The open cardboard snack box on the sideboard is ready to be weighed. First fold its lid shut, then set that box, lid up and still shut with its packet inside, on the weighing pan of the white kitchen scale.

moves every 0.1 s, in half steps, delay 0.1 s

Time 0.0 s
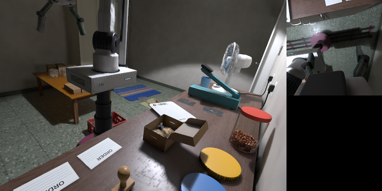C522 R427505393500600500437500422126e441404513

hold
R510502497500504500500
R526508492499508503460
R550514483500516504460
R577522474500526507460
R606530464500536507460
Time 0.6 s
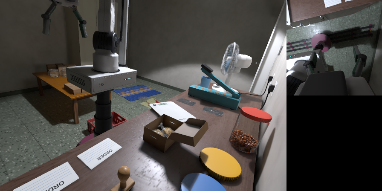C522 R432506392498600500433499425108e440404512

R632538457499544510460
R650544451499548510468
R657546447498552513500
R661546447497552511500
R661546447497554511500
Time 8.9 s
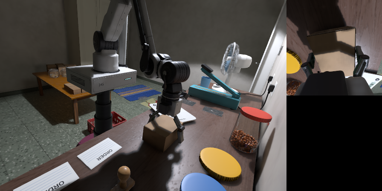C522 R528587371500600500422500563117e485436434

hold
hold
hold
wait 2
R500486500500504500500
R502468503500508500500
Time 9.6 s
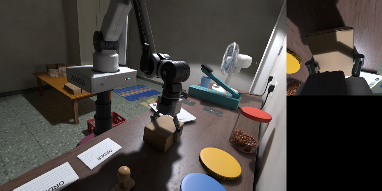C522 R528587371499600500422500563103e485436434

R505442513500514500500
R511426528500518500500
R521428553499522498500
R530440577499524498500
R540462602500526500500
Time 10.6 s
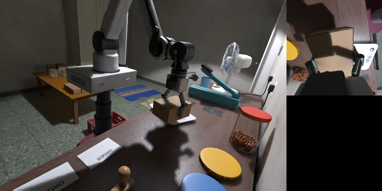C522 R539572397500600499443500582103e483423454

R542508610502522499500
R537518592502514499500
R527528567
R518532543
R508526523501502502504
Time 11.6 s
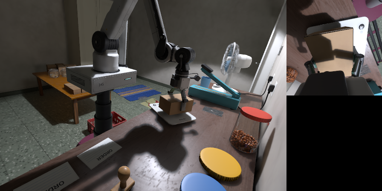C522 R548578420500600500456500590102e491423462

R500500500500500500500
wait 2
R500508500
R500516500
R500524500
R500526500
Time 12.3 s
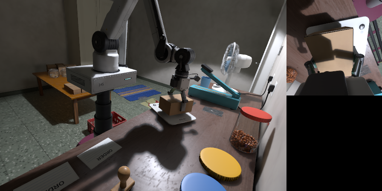C522 R548579420500600500456500590102e493424461

R500522500
R500518500
hold
hold
hold
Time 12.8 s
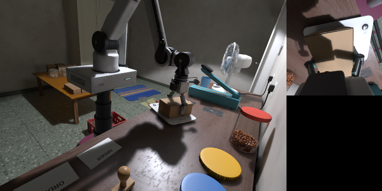C522 R548583420500600500456500590102e495426459

R500502500500500500490
hold
hold
hold
hold
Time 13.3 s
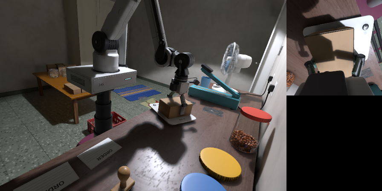C522 R548583420500600500456500590101e495427459

R500500500500500500517
hold
hold
hold
hold
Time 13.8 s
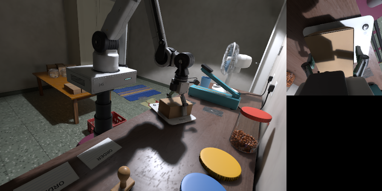C522 R548583420500600500456500590125e495427459

hold
R500492500
R500478500
R498452501
R500426500
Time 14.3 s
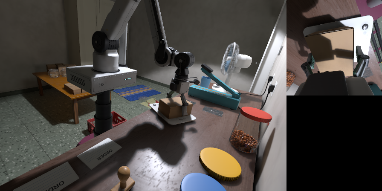C522 R548582420500600500456500590125e494426460

R500402500
R500384500
R500378500
R498382501
R500398500
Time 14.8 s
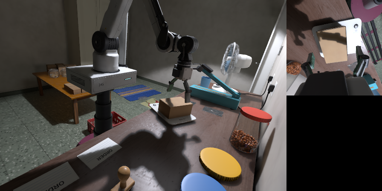C522 R548561420499600500456500590125e478414471

R500422500
R500450500
R500474500
hold
hold
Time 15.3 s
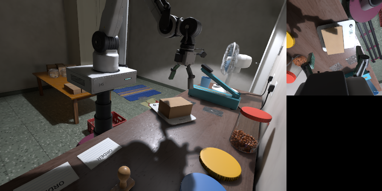C522 R548549420500600500456500590125e472411476

hold
hold
hold
hold
hold
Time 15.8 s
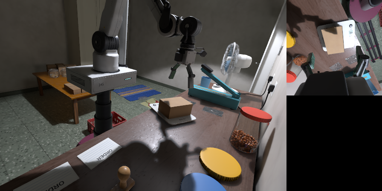C522 R548548420500600500456500590125e471410476

hold
hold
hold
hold
hold
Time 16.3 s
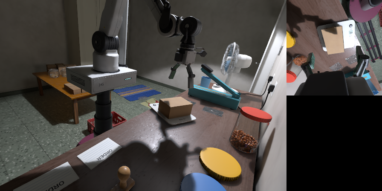C522 R548548420500600500456500590125e471410476

done
